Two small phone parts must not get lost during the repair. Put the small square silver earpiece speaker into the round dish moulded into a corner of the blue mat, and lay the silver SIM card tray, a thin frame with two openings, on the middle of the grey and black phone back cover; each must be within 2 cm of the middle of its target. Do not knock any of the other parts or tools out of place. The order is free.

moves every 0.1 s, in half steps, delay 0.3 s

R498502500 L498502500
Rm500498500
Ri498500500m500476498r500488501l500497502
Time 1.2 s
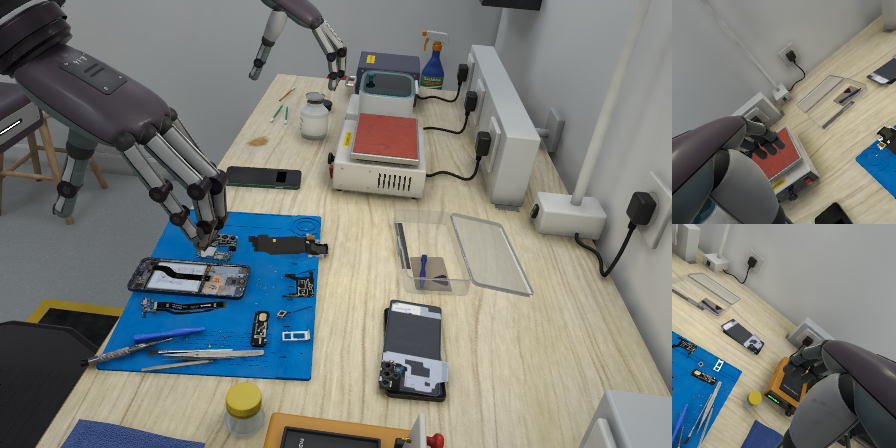C532 R461565357500600500599500489114t515476637i521609641m504609641r487610636l472611618e355463364 L489573483500600500401500511114t515524637i521391641m504391640r487390636l472389618e386467505

Ri496500500m501443479r501451491l498472508
Ri495500500m502433452r502429464l501433494
Ri496500500m502454446r504439438l505424460
Rm502482462r503470450l507453439
Rr502493475l504487453
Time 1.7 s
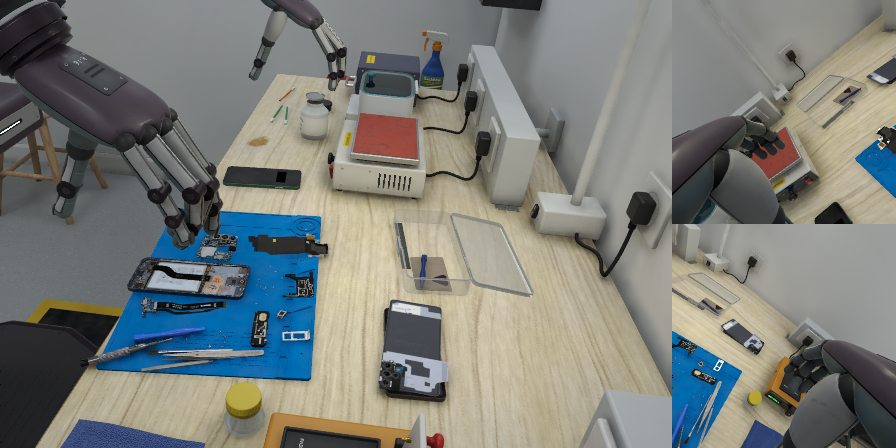C532 R461565357500600500599500489091t515475637i517609641m505553619r489561626l470578626e355463364 L489573483500600500401500511114t515524637i521391641m504391640r487390636l472389618e386467505

Rm500499495r500499492l502502482
Rt500501500i500499500r500501494l501501494
R504510510500494498500t500511502i500488500
R515524522498486498500t500513502
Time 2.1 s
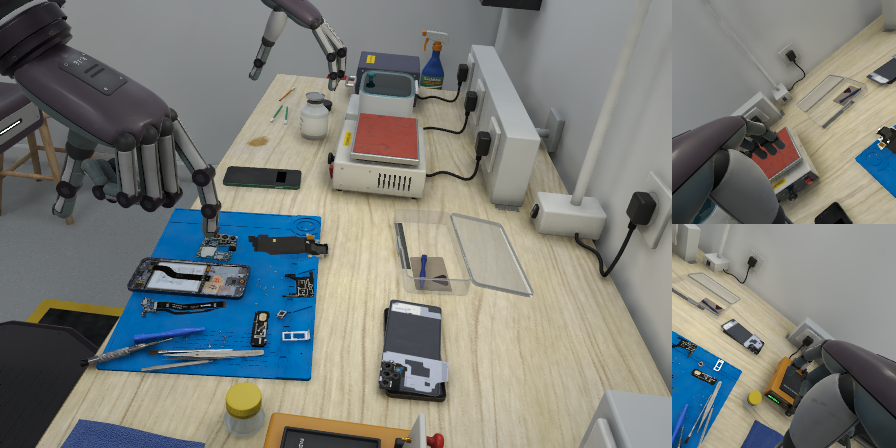C532 R461565357500600500599500489082t515475637i515609641m506535581r491531574l478531566e355463364 L489573483500600500401500511114t515524637i521391641m504391640r487390636l472389618e386467505

R523536531498474498500t500515502i500488500
R529542537496466496500i500488500
R529546539496460494500i500488500
R529546541496456494500i500488495
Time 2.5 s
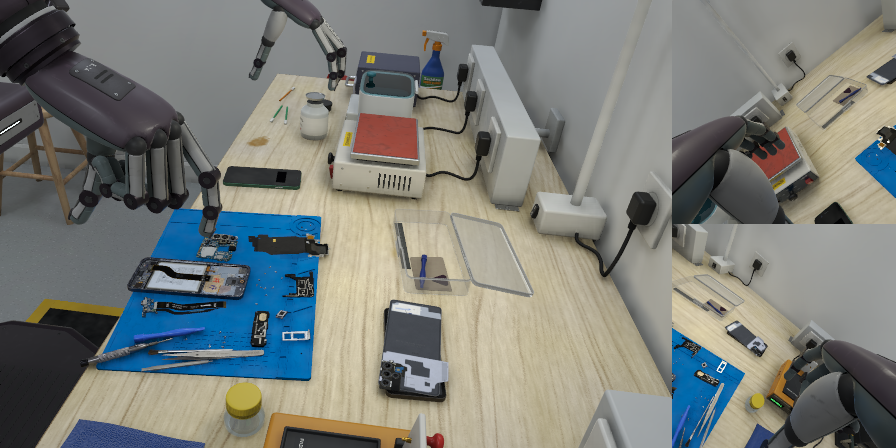C532 R463568360501600499600499497064t515487639i515597641m506535580r491532571l478531563e358464365 L489573483500600500401500511114t515524637i521391641m504391640r487390636l472389618e386467505

R529546539496456496500t500504497i500488487
R531546537496456496500t500508496i500488483
R531546539496456494500t500512490i500489487
R529546541498456494500t500511485i500489494
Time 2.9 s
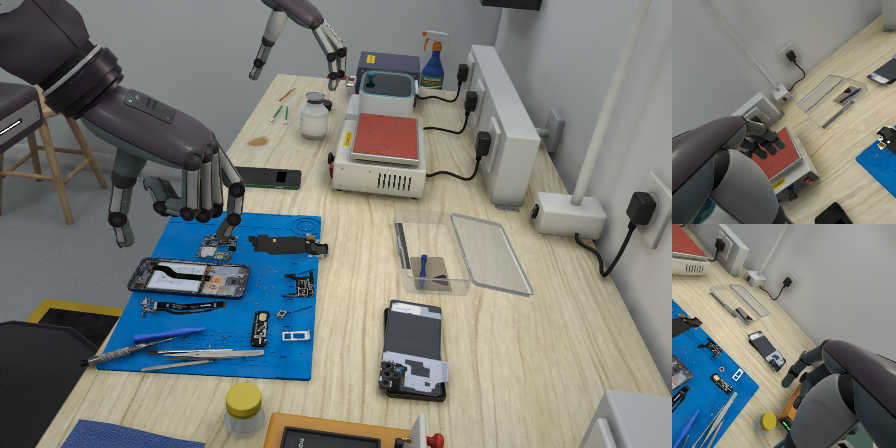C532 R469576367503600497597497522049t515493640i515580635m506535580r491532571l478531563e366469360 L489573483500600500401500511114t515524637i521391641m504391640r487390636l472389618e386467505

R529544541498456494500t499510486i500490499
R529544539498456494500t499512491i500495500
R531544539496456494500t500510496i501495500
R529546539496456494500t501510499
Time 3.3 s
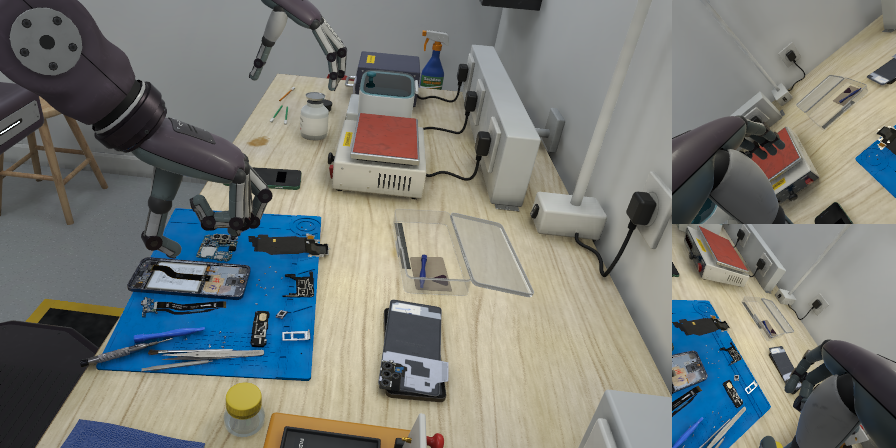C532 R475584374507600496588496548027t515508625i515566622m506535580r491532571l478531563e374479349 L489573483500600500401500511114t515524637i521391641m504391640r487390636l472389618e386467505

R529546539496456494500t500501500i500497499m500500499r500500499
R529544539498456494500t500506498i501491496m500500496r500500497l500501498
R529544537498456494500t500501500i500499500m501500500r499500500l500501500
R529548537496456496500t501503500m500500501r500500501
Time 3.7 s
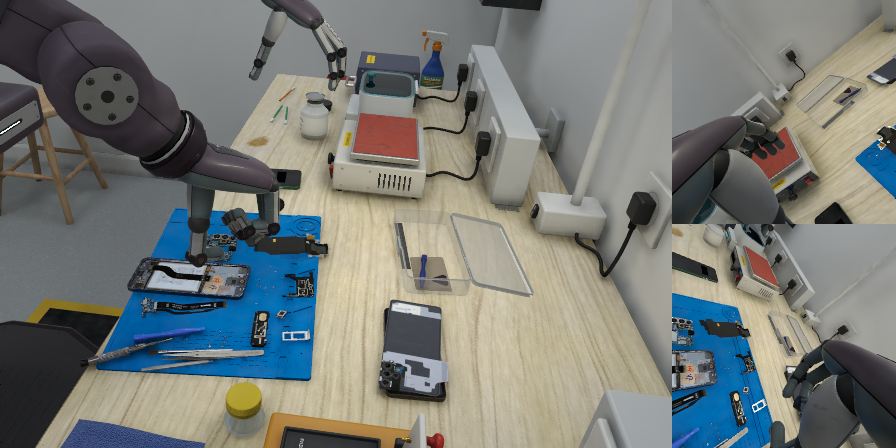C532 R481592380511599496571495570014t515520622i516561622m506535580r491532570l478531563e381494338 L489573483500600500401500511114t515524637i521391641m504391640r487390636l472389618e386467505

R525552533496458496500t501502500i500499501m500500502r500500501l500500501
R523556531496458494500t501508498i502491496m500500497r500501497l500500497
R519558525496456494500t500502500i500498500m500501500r500500499l500499500
R517562521496456494500t500499501i499504502m500500501r500500501
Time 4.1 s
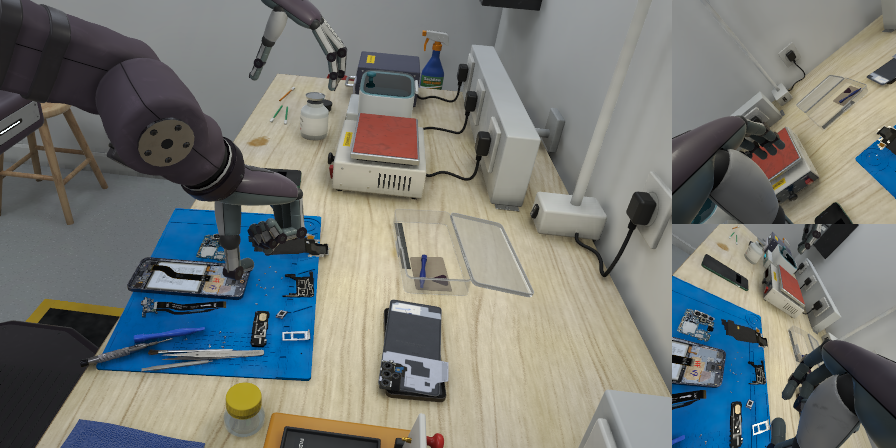C532 R487601387515599497550495587010t516522621i516560622m507535579r491532570l478532562e389512332 L489573483500600500401500511114t515524637i521391641m504391640r487390636l472389618e386467505

R513564518496456496500m500500503l500500502
R508566514496456496500i499504501
R504560510496460496500e529578515
R502552506496466496500
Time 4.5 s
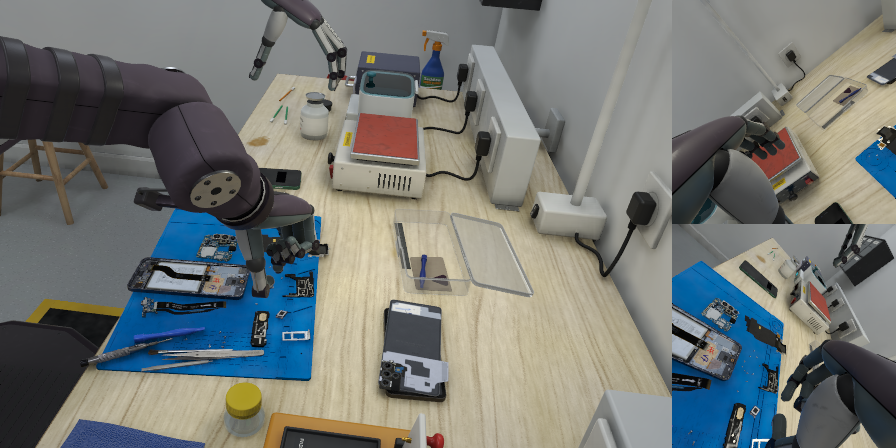C532 R491613391519598499521497598009t516524621i516560623m507535580r491532570l478531562e396529332 L489573483500600500401500511114t515524637i521391641m504391640r487390636l472389618e386467505

R502536504498476496500
hold
R500506502
hold
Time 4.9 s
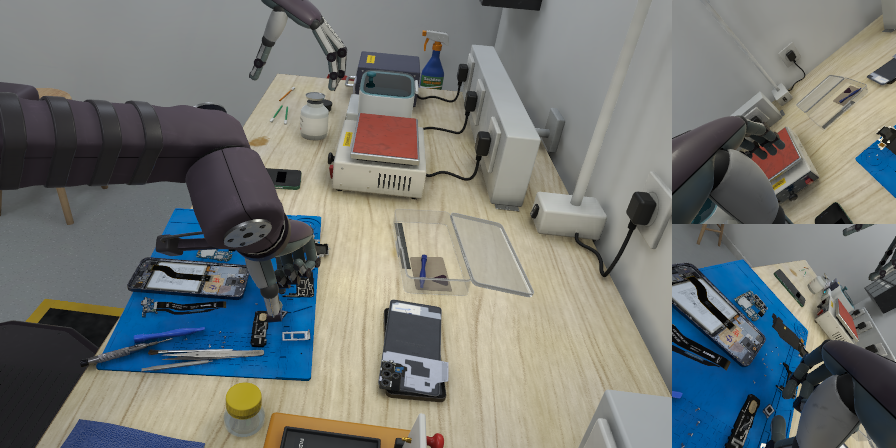C532 R492621392521598501502498600009t516524622i516561623m507535580r491532570l478532563e400541335 L489573483500600500401500511114t515524637i521391641m504391640r487390636l472389618e386467505

hold
R498502500
R498506502
R498512502
R498516502
R498518502
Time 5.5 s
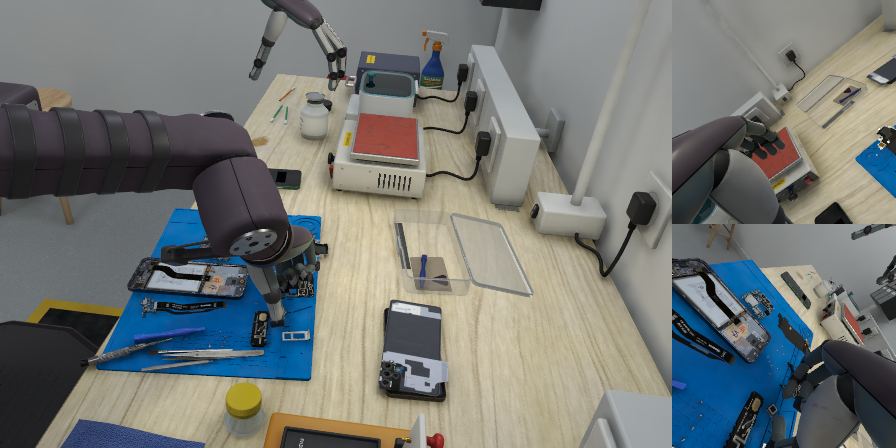C532 R492622393521598502501498600009t516524622i516561623m507535580r491532570l478532563e400542335 L489573483500600500401500511114t515524637i521391641m504391640r487390636l472389618e386467505

R498516502
R498514500
hold
hold
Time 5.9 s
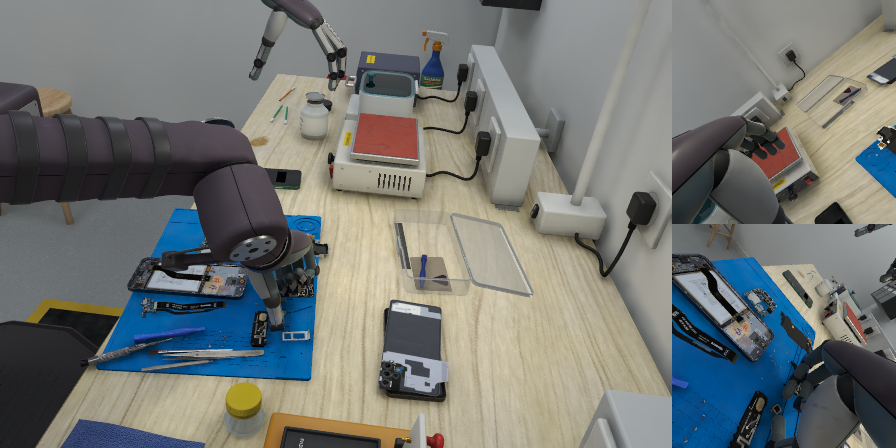C532 R492624393521598502501498600009t516524622i516561623m507535580r491532570l478532563e400543336 L489573483500600500401500511114t515524637i521391641m504391640r487390636l472389618e386467505

hold
R500502502t501505500i501495500
hold
Rt500504500i500495500
Ri500495500
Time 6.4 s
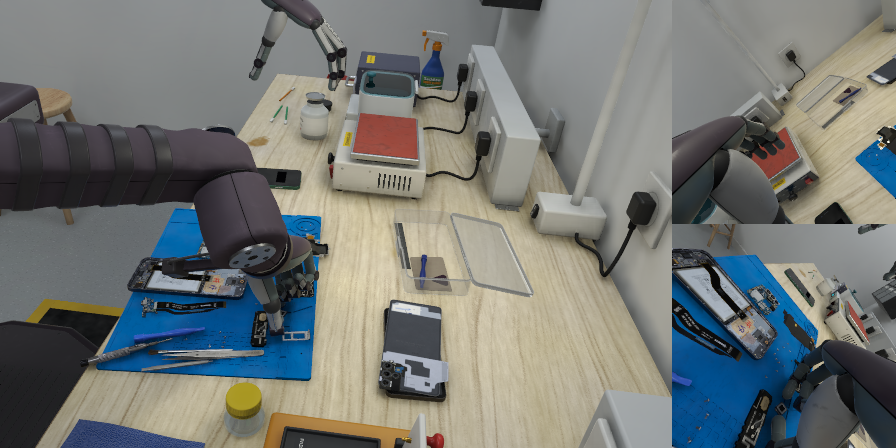C532 R492626393521598502501498600009t516524622i516561623m507535580r491532570l478532563e401544336 L489573483500600500401500511114t515524637i521391641m504391640r487390636l472389618e386467505

Rt500501500i501495500
Rt500501500i501495500
Rt501503500i501494500
Rt500503500i500495500
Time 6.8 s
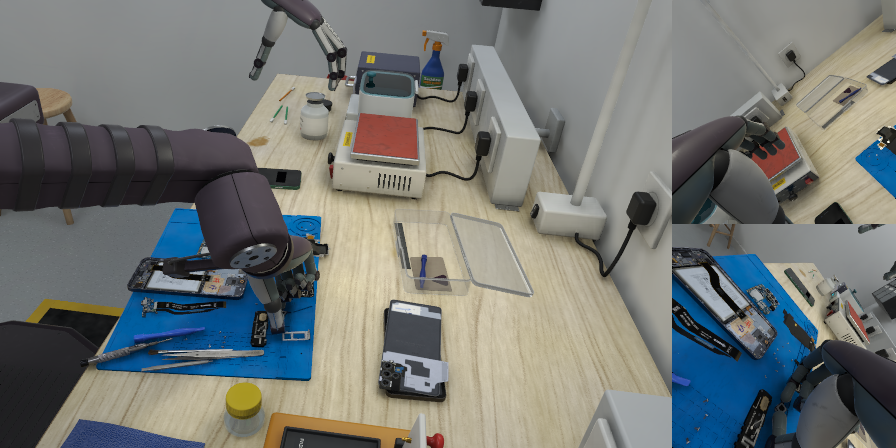C532 R492626393521598502501498600001t516529622i517554623m507535580r491532570l478532563e401544336 L489573483500600500401500511114t515524637i521391641m504391640r487390636l472389618e386467505

Rt500500499i500498498
Rt500503498i501496497m500500498r500500498l500500498
R498498500t500506497i501494495m500500496r500500496l500500497
R498494500l500500497
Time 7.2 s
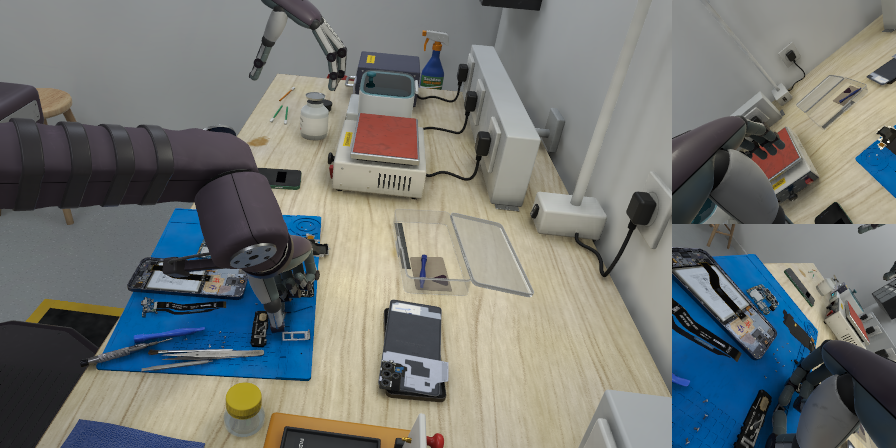C532 R492625393521598502501498600000t517529623i517551625m507535580r491532570l478532563e401544336 L489573483500600500401500511114t515524637i521391641m504391640r487390636l472389618e386467505

R498486500t501507497i501493496m500500496r500500496l500500497
R498480500m500500496r500501496l500501497
R498470502m500500496l500501497
R498464502t500507497m500500496r500501497l500501497
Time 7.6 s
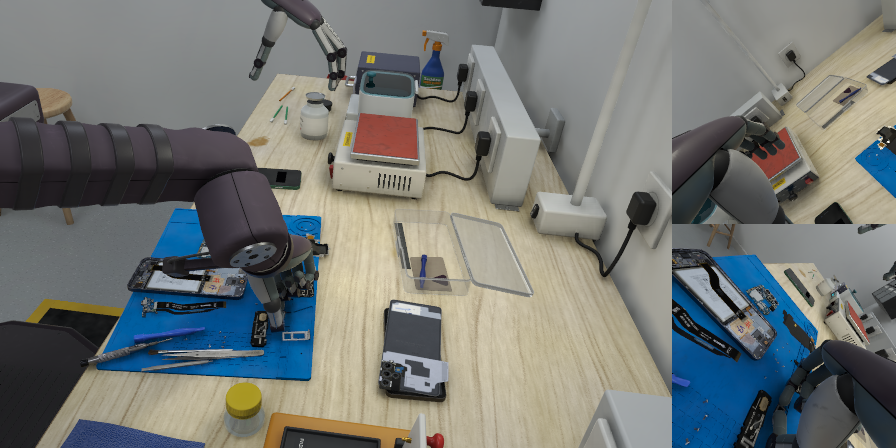C532 R492625393521598502501498600000t517529622i517551623m507535576r491532566l478532559e401543336 L489573483500600500401500511114t515524637i521391641m504391640r487390636l472389618e386467505

R498472502m500500496r500501497l500501497
hold
Rm500501497r500501497l499501497
hold
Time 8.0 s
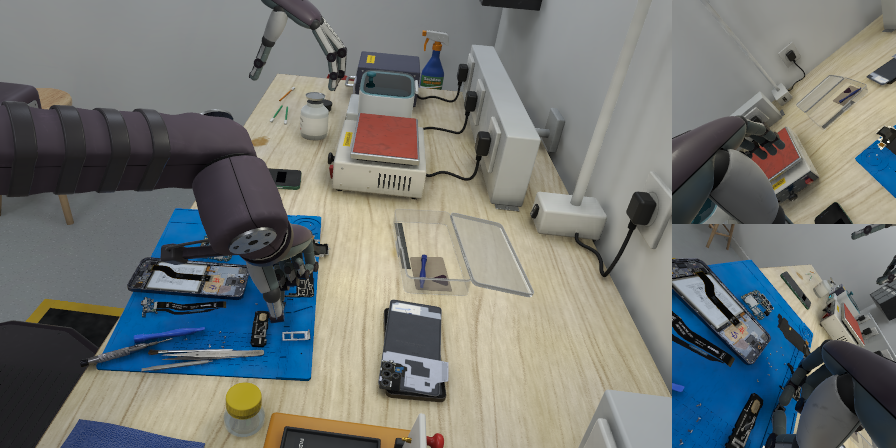C532 R492620393521598502501498600000t517529622i517551623m507535571r491534562l478533556e400539335 L489573483500600500401500511114t515524637i521391641m504391640r487390636l472389618e386467505

Rm500501498r500501498l499501498
Rm500501498r500502498l500502499
hold
hold
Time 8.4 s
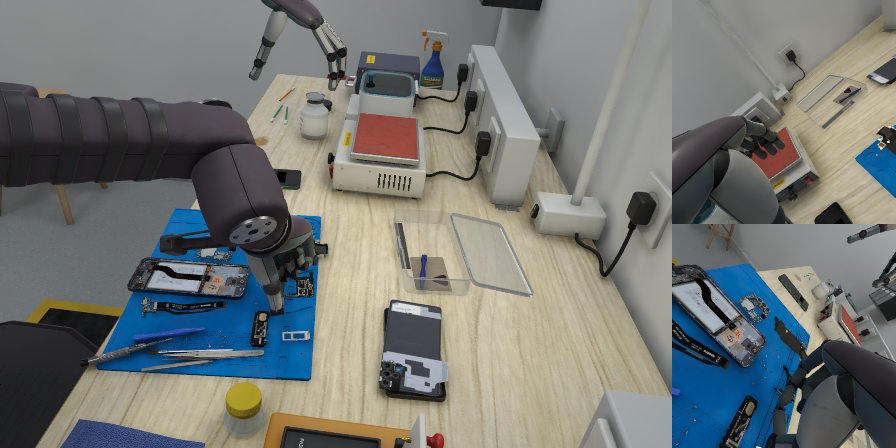C532 R492619393521598502501498600000t517529622i517551623m507536567r491536558l477535552e400539335 L489573483500600500401500511114t515524637i521391641m504391640r487390636l472389618e386467505

R498502500
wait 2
R501494520500500502500
R503488544500500504500
R508486572500500508500e533496541
R509488588500500510500e540502551
R511494604500500512500
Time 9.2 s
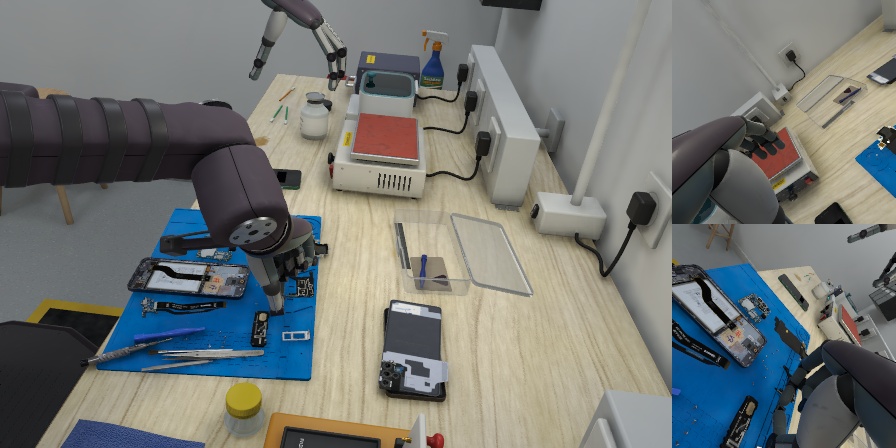C532 R492618395520598502501498600000t517529622i517551623m507537566r491537557l477536552e401539337 L489573483500600500401500511114t515524637i521391641m504391640r487390636l472389618e386467505

R514496614500500512500
R514500622500500512500
R514500624500500512500
R514500624500500512500
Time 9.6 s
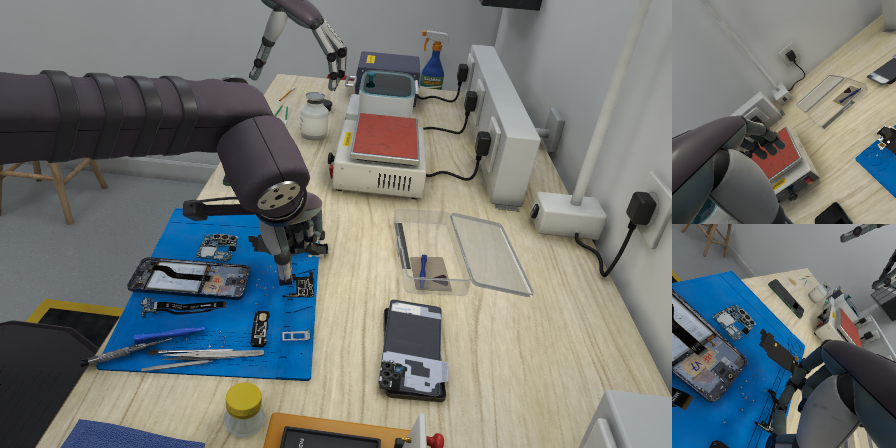C532 R494616413513599502501498600000t517529622i517551623m507537566r491537557l477536552e409539348 L489573483500600500401500511114t515524637i521391641m504391640r487390636l472389618e386467505

R514502620500500512500e539518605
R512514608500500510500e531528599
R509530590
R506542564500500504500
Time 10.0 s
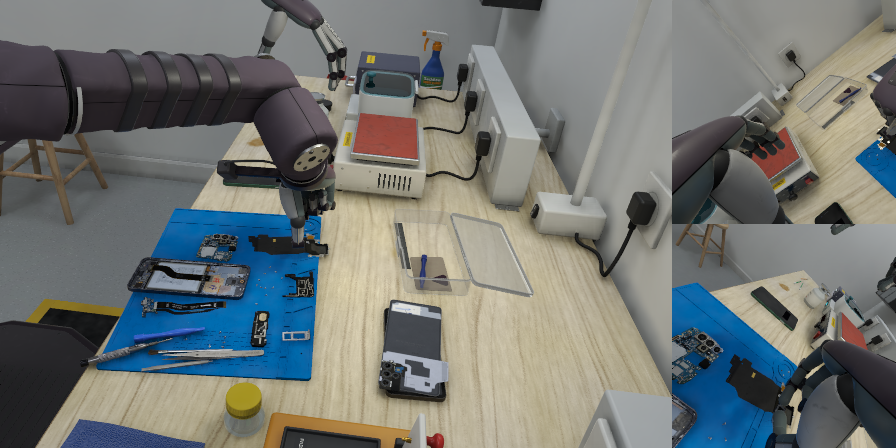C532 R496616435505600502501498600000t517529622i517551623m507537566r491537557l477536552e418541366 L489573483500600500401500511114t515524637i521391641m504391640r487390636l472389618e386467505

R503544540
R501536522500500500500
R500524510
R500510504
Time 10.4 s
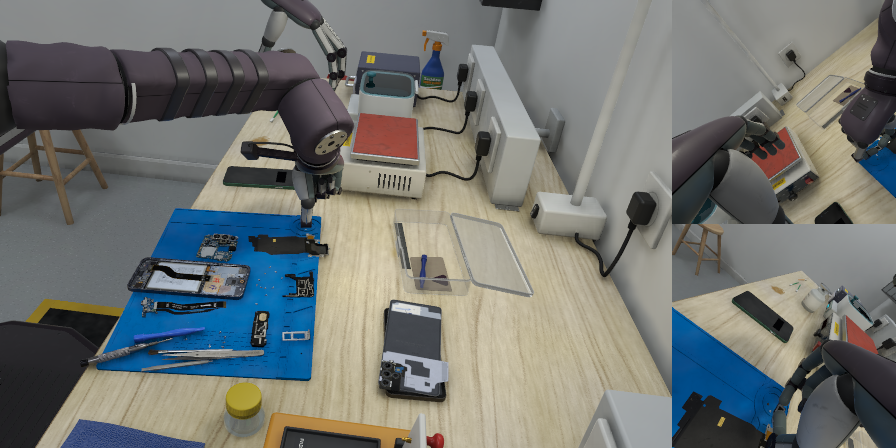C532 R498621448501600502501498600000t517529622i517551623m507537566r491537557l477536552e421547379 L489573483500600500401500511114t515524637i521391641m504391640r487390636l472389618e386467505

hold
hold
hold
hold
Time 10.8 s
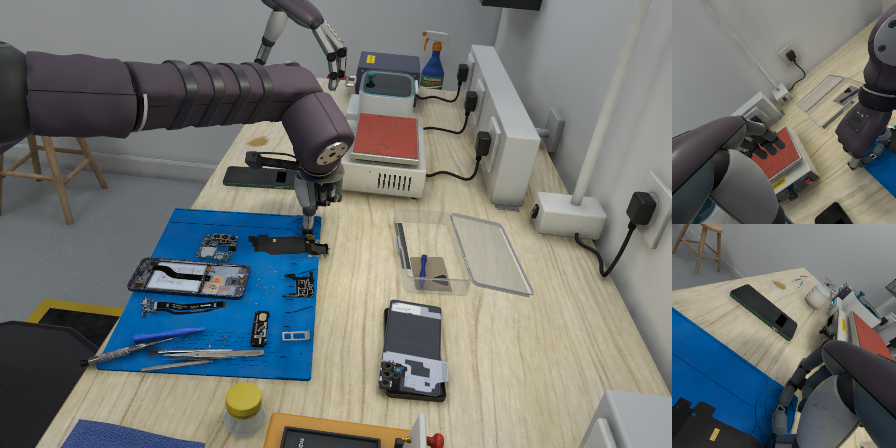C532 R498625450501600502501498600000t517529622i517551623m507537566r491537557l477536552e421548381 L489573483500600500401500511114t515524637i521391641m504391640r487390636l472389618e386467505

Rt500504498i501496498
Rt500501500i500499500
R498498500t500498500i500502500
Rt499495500i499505500
Rt499492500i499510500m500499503r500498503l500499503
Rt499496500i499508500m500499507r500498506l500498505
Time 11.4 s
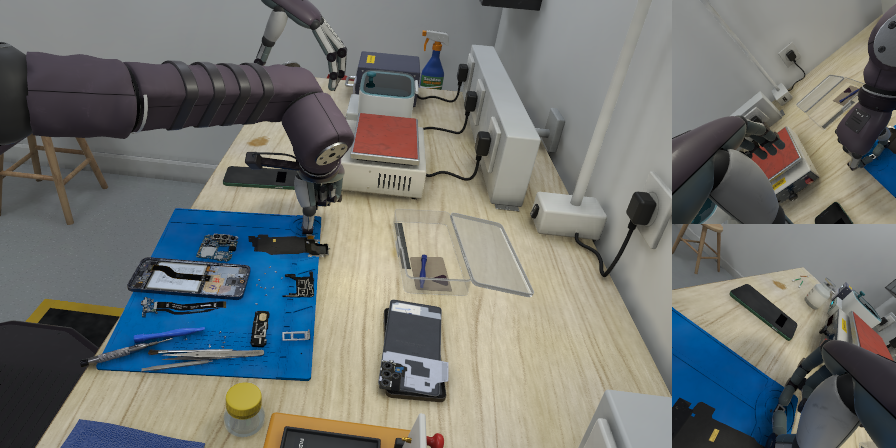C532 R498625450501600502501498600000t517529622i517551623m507537566r491537557l477536552e421548381 L489573483500600500401500511114t515524637i521391641m504391640r487390636l472389618e386467505

Rm500497509r500499508l500498505
R498500498i500500499m500499509r500499507l500498506
R498492494t500501500m499500507r500498506l500498505
R498480486r500498505l500498505
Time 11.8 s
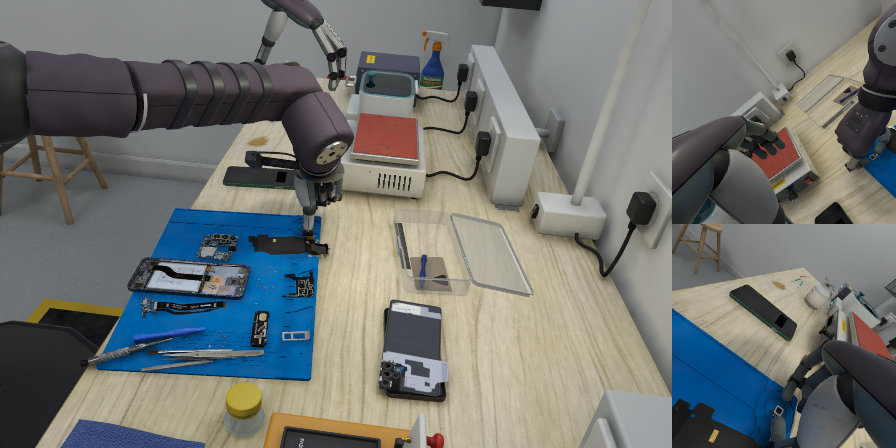C532 R498625450501600502501498600011t516522622i516560623m507536571r491535561l477534555e421548381 L489573483500600500401500511114t515524637i521391641m504391640r487390636l472389618e386467505

R499462476r500498503
R499448464m500500501
R498442446
R498442424
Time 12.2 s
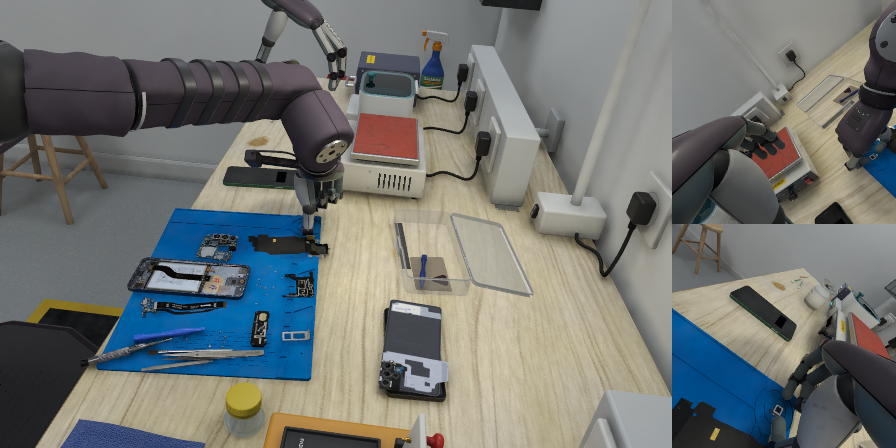C532 R498623449501600502502498600009t516523622i516560622m506535579r491533569l477532562e421546379 L489573483500600500401500511114t515524637i521391641m504391640r487390636l472389618e386467505

R497458406e484480434
R497474396
R496490392
R496496390
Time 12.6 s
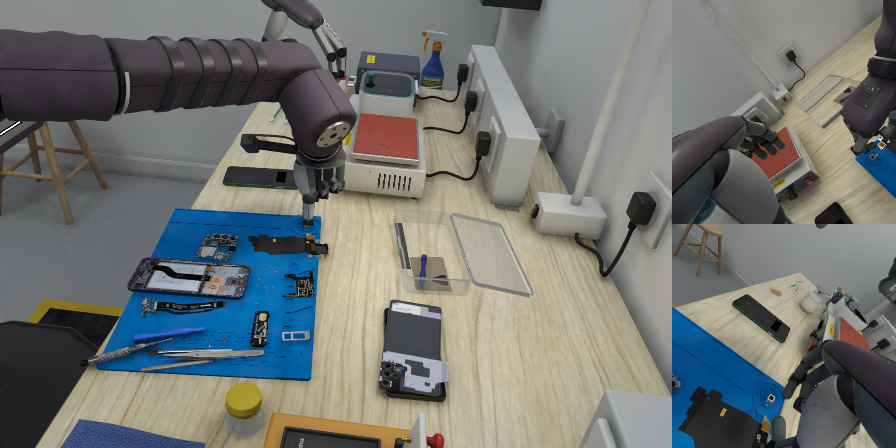C532 R498613438502600502501498600009t516524622i516560622m506535579r491532570l477532562e419540369 L489573483500600500401500511114t515524637i521391641m504391640r487390636l472389618e386467505

R496502390
R496502390
R498500390498500502500
R498502390e483508467
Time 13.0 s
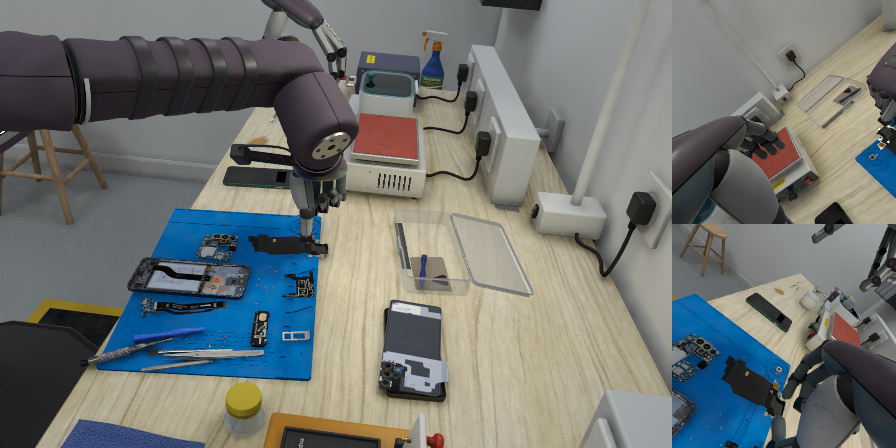C532 R497611419501600502501498600009t516524622i516560623m506535579r491532570l477532562e415540358 L489573483500600500401500511114t515524637i521391641m504391640r487390636l472389618e386467505

R498510392e485516470
R497524394
R497540416
R498550436
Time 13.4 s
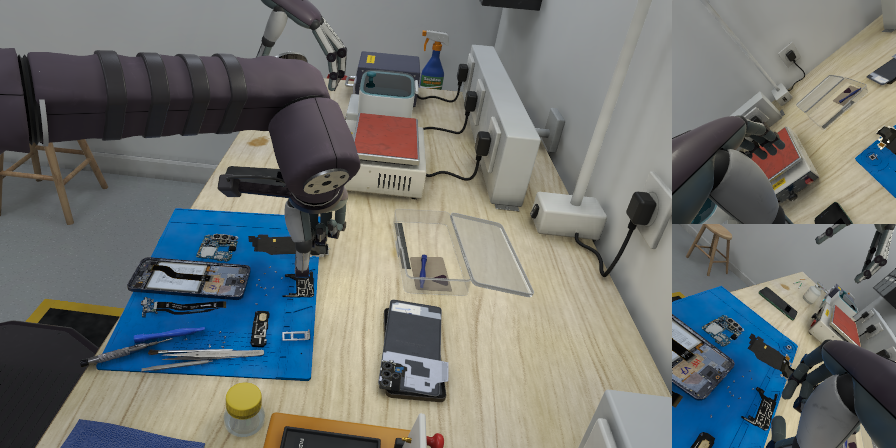C532 R497611399501600502501498600009t516524622i516560622m506535579r491532570l477532562e411541351 L489573483500600500401500511114t515524637i521391641m504391640r487390636l472389618e386467505

R499550460
R497542474
R498526490
R498512496
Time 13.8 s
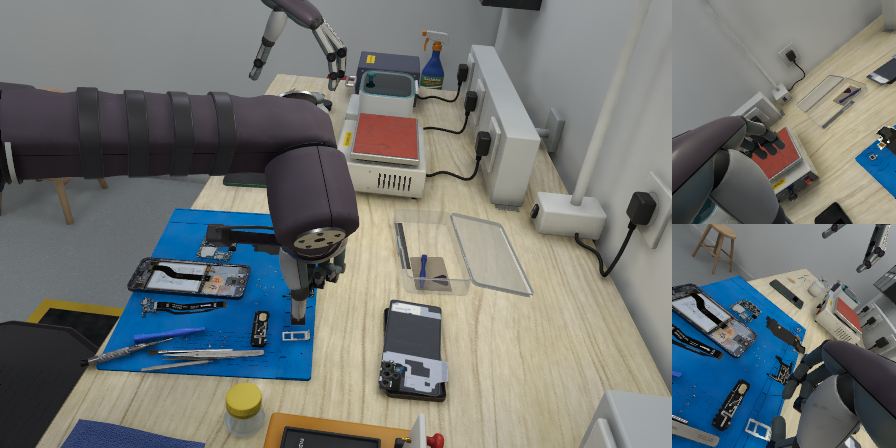C532 R497617385500600502501498600009t516524622i516560623m506535579r491532570l477532562e410546349 L489573483500600500401500511114t515524637i521391641m504391640r487390636l472389618e386467505

hold
hold
R500508502
R500514504
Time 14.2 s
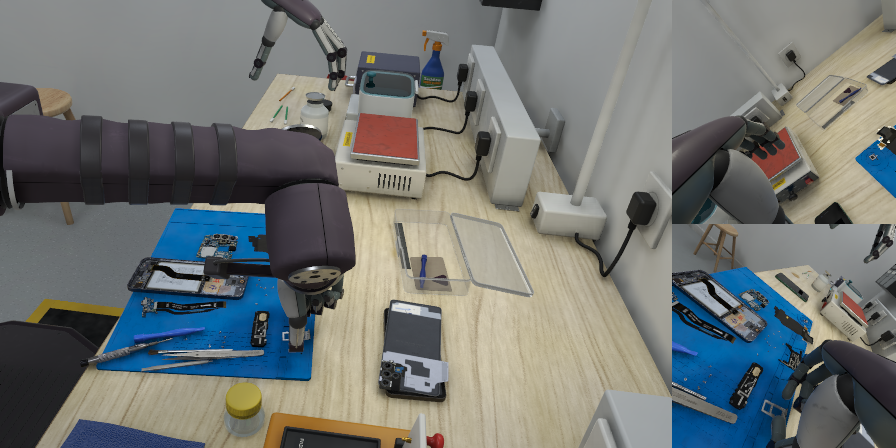C532 R497622382500600502501498600009t516524622i516560623m506535579r491532570l477532562e410547350 L489573483500600500401500511114t515524637i521391641m504391640r487390636l472389618e386467505

R500518506
R500518504
R500516502
R500514500
hold
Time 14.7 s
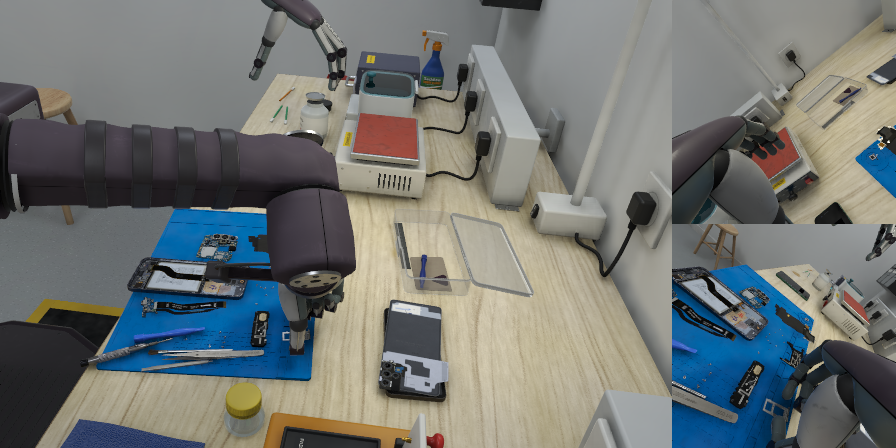C532 R497624383500600502501498600009t516524622i516560623m506535579r491532570l477532562e411549351 L489573483500600500401500511114t515524637i521391641m504391640r487390636l472389618e386467505

hold
hold
R498502502t501505499i501495500
hold
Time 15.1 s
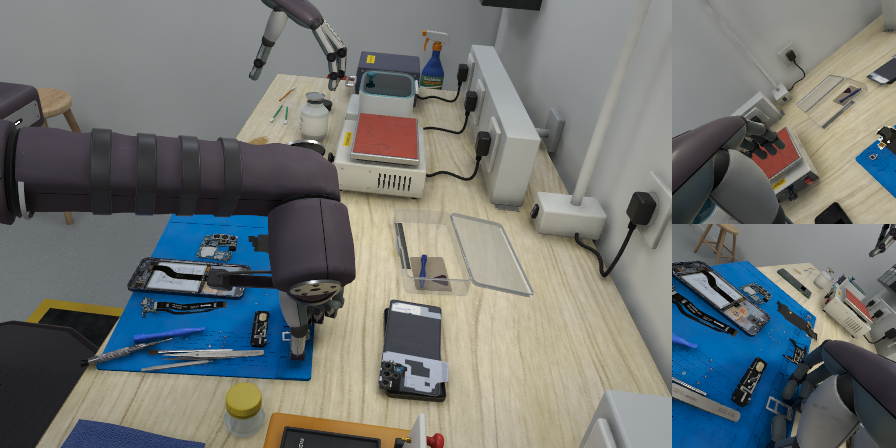C532 R497626383500600502501498600009t516524622i516560622m506535579r491532570l477532562e411550351 L489573483500600500401500511114t515524637i521391641m504391640r487390636l472389618e386467505

hold
Ri500495500
Ri500495500
Rt500499500i500495500
Ri500499499
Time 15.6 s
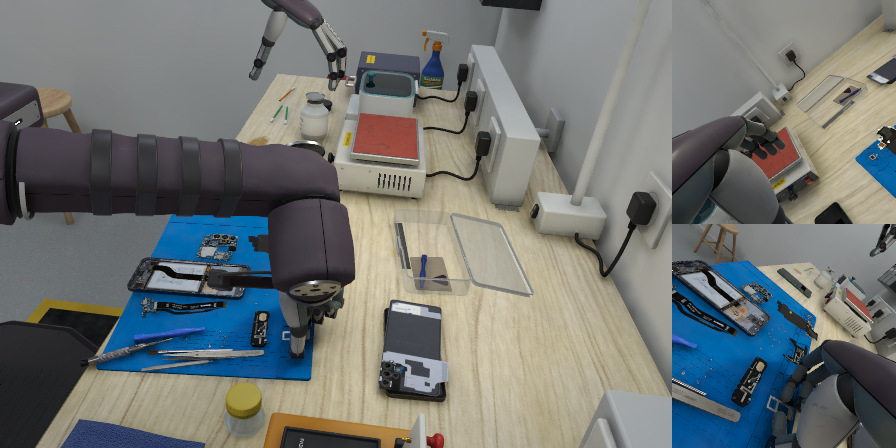C532 R497626383500600502501498600002t516528621i517556623m506535579r491532570l477532562e411550351 L489573483500600500401500511114t515524637i521391641m504391640r487390636l472389618e386467505

Rt500502499i501498498m500501498r500501497l500501498
Rm500500496r500500496l500501497
Rt500504499i501496498
R498498500i500495498m500500496r500501496l500501497
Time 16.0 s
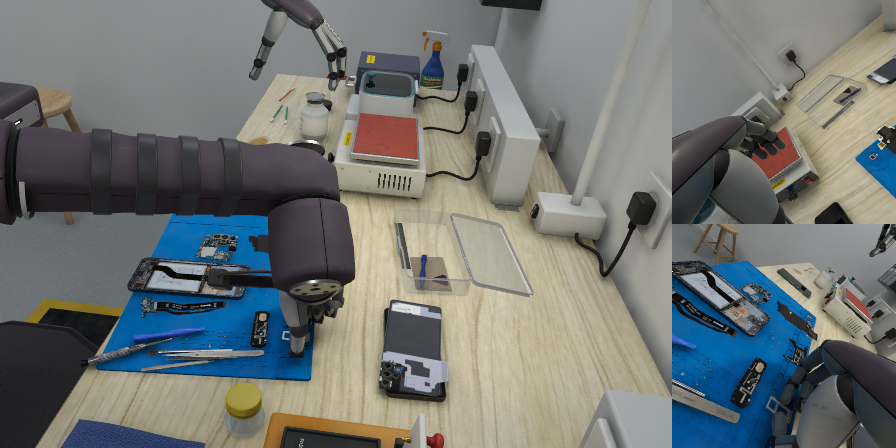C532 R497626383500600502501498600002t517527621i517553623m507534579r491532570l477532562e411550351 L489573483500600500401500511114t515524637i521391641m504391640r487390636l472389618e386467505

R498494502m500500497r500501497l500501497
R498488500m500501497l500501497
R498480500m500501498r500501499
R498470500
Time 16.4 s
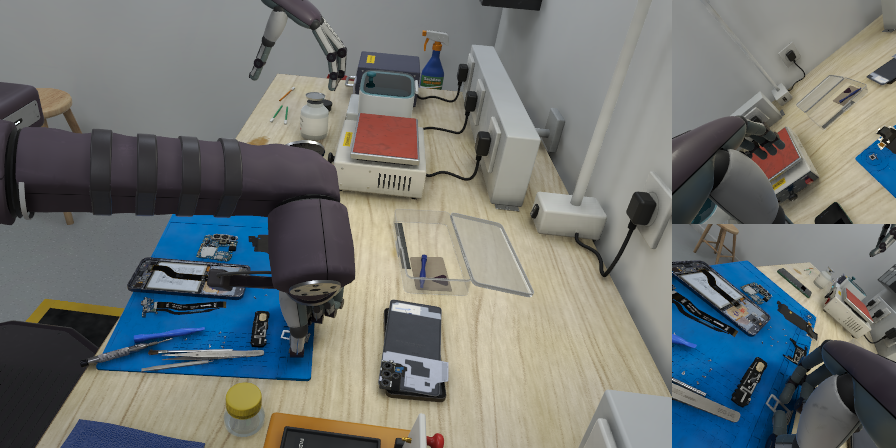C532 R497626383500600502501498600000t517529621i517553623m507535574r491533564l477533558e411549351 L489573483500600500401500511114t515524637i521391641m504391640r487390636l472389618e386467505

R498464502
R498472502
hold
R498496500
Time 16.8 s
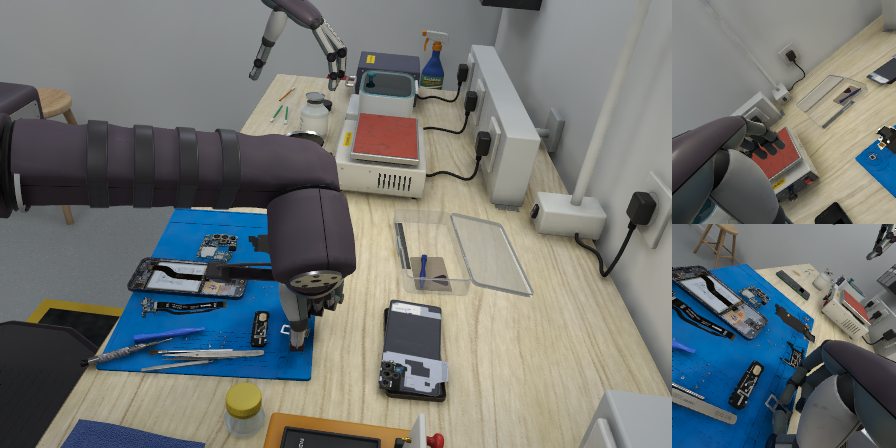C532 R497622383501600501501499600001t517529621i517553623m507536572r491534563l477534556e411547350 L489573483500600500401500511114t515524637i521391641m504391640r487390636l472389618e386467505

hold
hold
R508494500500508500500
R520488497500518500500
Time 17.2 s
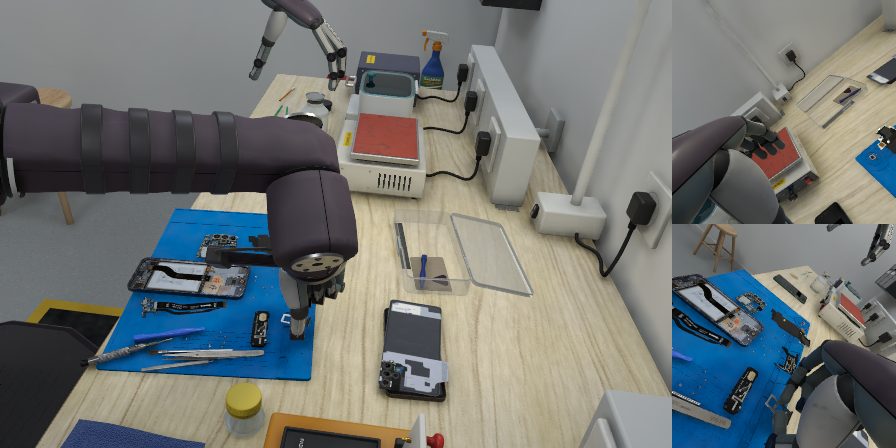C532 R497619383500600502501498600001t517529621i517553623m507536572r491534563l477534556e411545350 L489573483500600500401500511114t515524637i521391641m504391640r487390636l472389618e386467505

R528484497500530500500
R532488497500540500500e496490490
R532490497500544500500e493492484
R534494497500546500500e492490488
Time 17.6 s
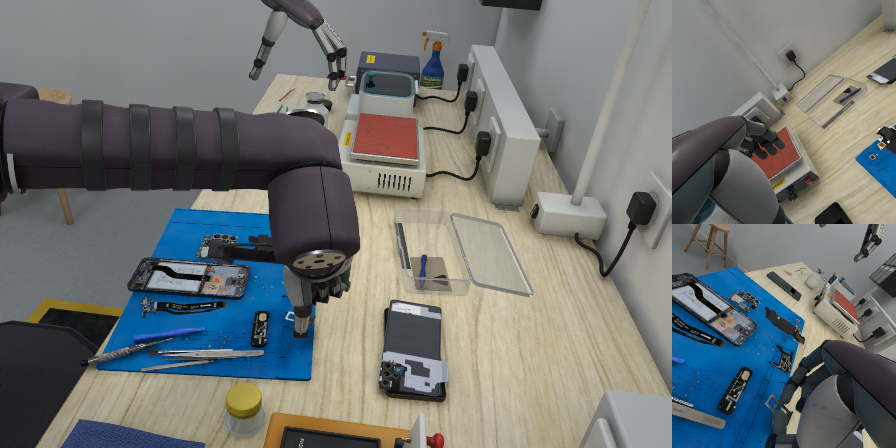C532 R500617383500600502511498599001t517529621i517553623m507536572r491534563l477534556e411544350 L489573483500600500401500511114t515524637i521391641m504391640r487390636l472389618e386467505

R534494497500546498500
R534498497500546498500
R534498497500544498500
R534500497500544498500
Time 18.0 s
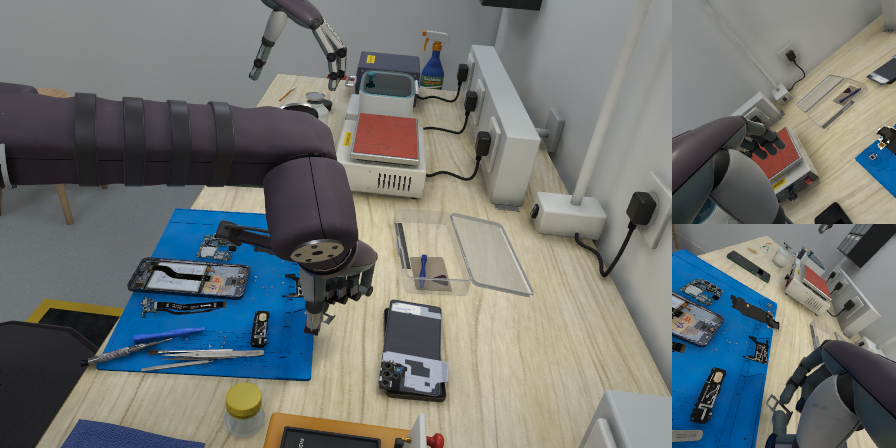C532 R507616382500600501541499591001t517529621i517553623m507536572r491534563l477534556e410542349 L489573483500600500401500511114t515524637i521391641m504391640r487390636l472389618e386467505

R534500497500544498500
R534500497500546498500
R534498497500546498500
R534500497500546500500
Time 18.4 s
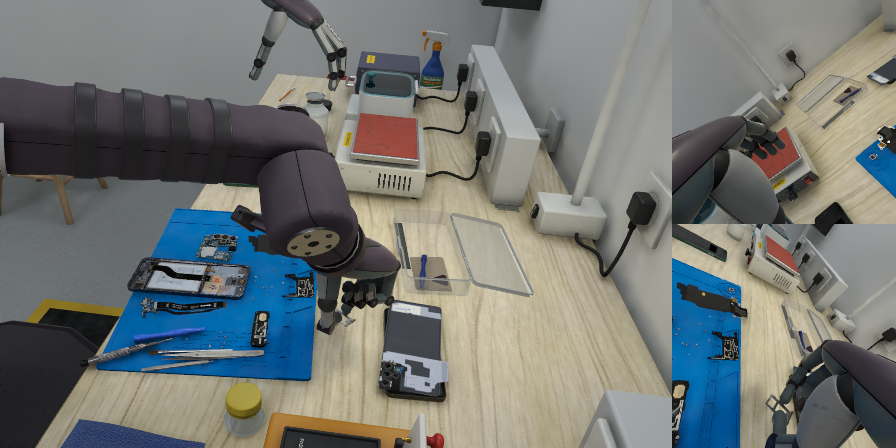C532 R513616382501600501562499579001t517529621i517553623m507536572r491534563l477534556e410539349 L489573483500600500401500511114t515524637i521391641m504391640r487390636l472389618e386467505

R536500497500544498500
R534502499500544498500
R534500499500544498500
R534500497500546500500
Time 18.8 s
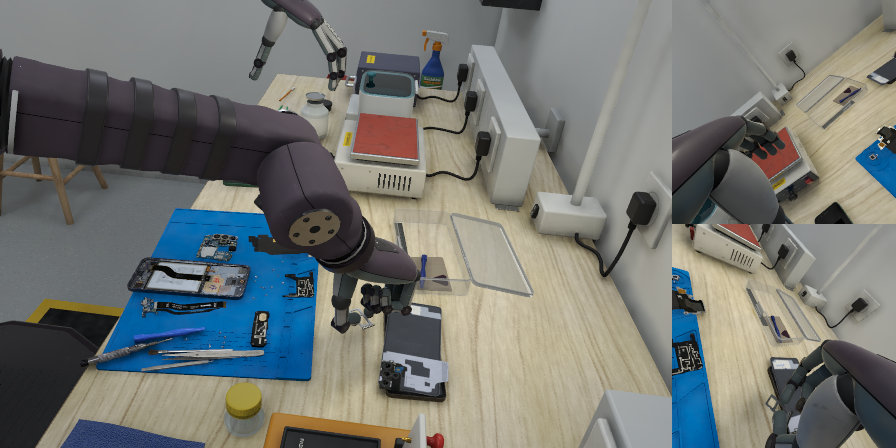C532 R519616381501600501581499558001t517529621i517553623m507536572r491534563l477534556e411534352 L489573483500600500401500511114t515524637i521391641m504391640r487390636l472389618e386467505

R534502497500546500500
R534504497500546500500e518486555
R534508497500546498500e520492559
R532514497498544498500e520502561
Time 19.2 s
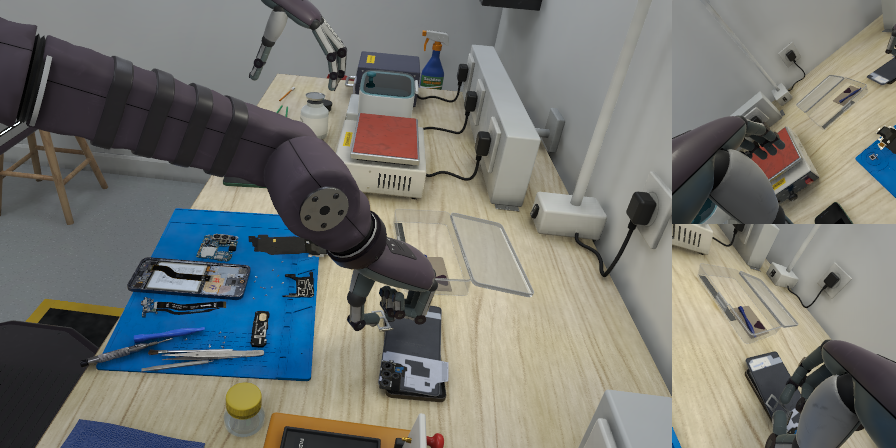C532 R525616381501600501594499534001t517529621i517553623m507536572r491534563l477534556e414529361 L489573483500600500401500511114t515524637i521391641m504391640r487390636l472389618e386467505

R530518497498538498500
R526522499500532498500
R520528497500520498500
R514532500
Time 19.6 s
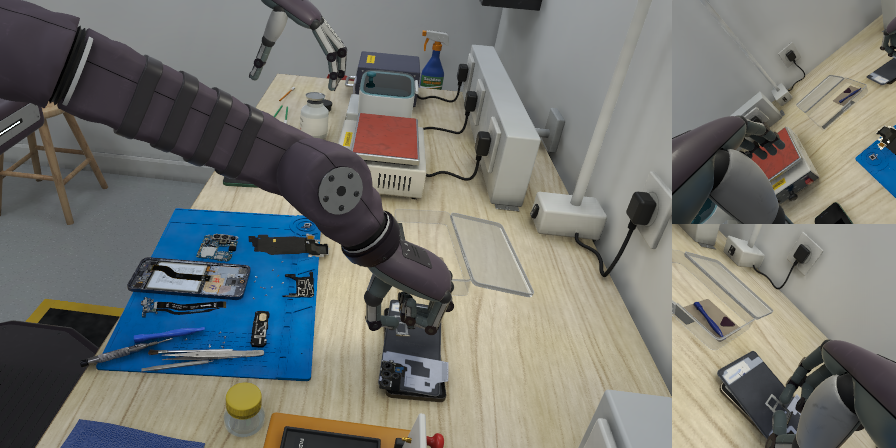C532 R531618380502600500600498508001t517529621i517553623m507536572r491534563l477534556e418530371 L489573483500600500401500511114t515524637i521391641m504391640r487390636l472389618e386467505

R510528500
R506520500
hold
hold
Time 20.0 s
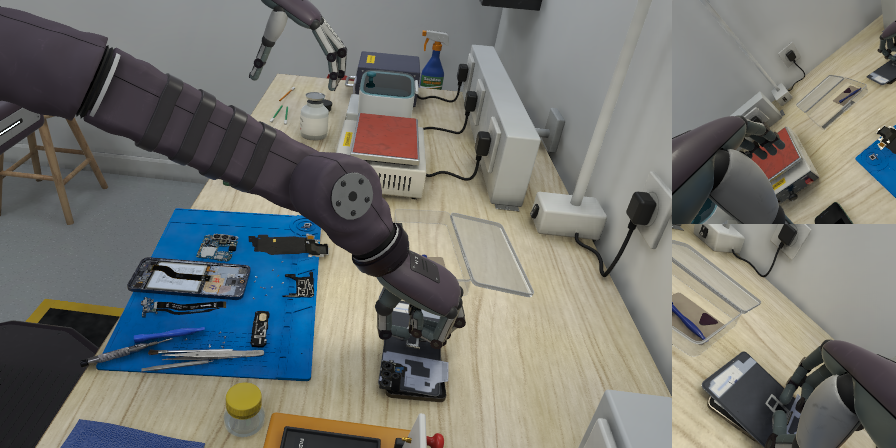C532 R535623380502600500600498499001t517529621i517553623m507536572r491534563l477534556e420536376 L489573483500600500401500511114t515524637i521391641m504391640r487390636l472389618e386467505

hold
Rt499502499i500497499
R498498500t500501500i500499500
Rt500499500i500501500
R498496500t500496501i500503500
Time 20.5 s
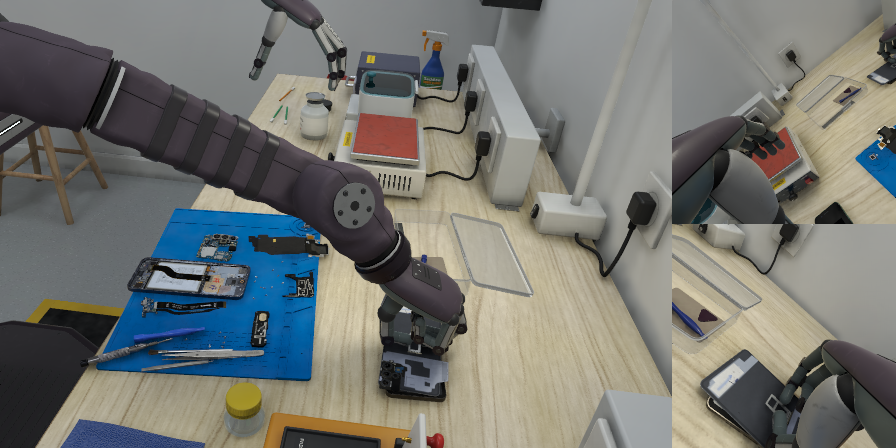C532 R535624380502600500600498499001t517529621i517553623m507536572r491534563l477534556e420538376 L489573483500600500401500511114t515524637i521391641m504391640r487390636l472389618e386467505

R498492500t499494501i499506500
R498482500t499486501i498517499m500499504r500499503l500499503
R494462500t497488500m500499506r500498505l500498504
R490442500t498491500m500500506r500499506l500498505
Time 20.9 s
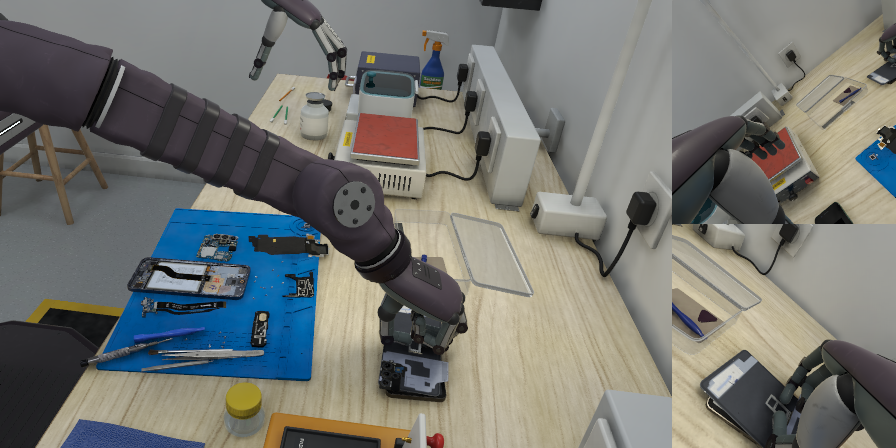C532 R535623380502600500600498499006t516525622i516556623m507536572r491534563l477534556e420537376 L489573483500600500401500511114t515524637i521391641m504391640r487390636l472389618e386467505

R478424501t499497499i500503500m500500504r500499504
R464418501
R448418504l500500501
R438422504t501499500m500500501r500500501
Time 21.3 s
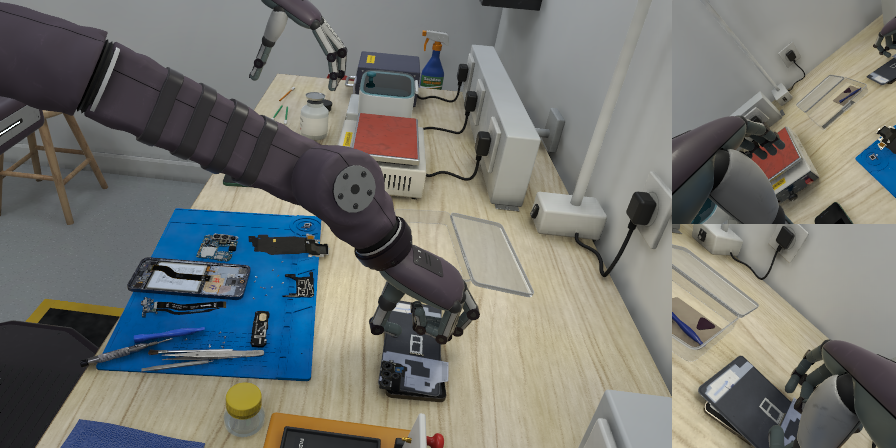C532 R534616380503600500600497499025t514513622i515571622m507535578r491532568l477532561e419528374 L489573483500600500401500511114t515524637i521391641m504391640r487390636l472389618e386467505

R430428504500500502500
R428432504 L498500500
R434440504e450416492
R444450504e458434491
